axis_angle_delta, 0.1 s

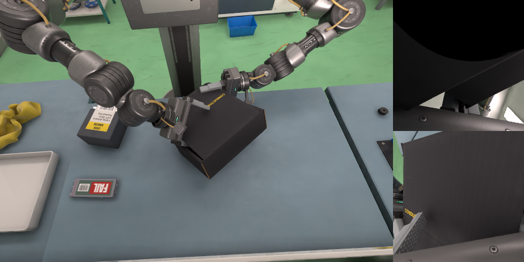R 582 78 100, -12 71 -70, 82 -32 -47, 109. L 444 97 102, 20 -98 0, 5 2 100, 3. Base. Camera 879 79 614, -48 -2 -88, 5 100 -5

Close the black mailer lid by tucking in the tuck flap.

right position: -1.1 0.9 -0.4; rotation: 0.03 -0.67 0.74 6.1; gripper: 10.6
left position: 0.0 -0.3 -0.3; rotation: 0.02 0.56 -0.82 1.8; gripper: 0.0
base: 0.0 0.0 0.0
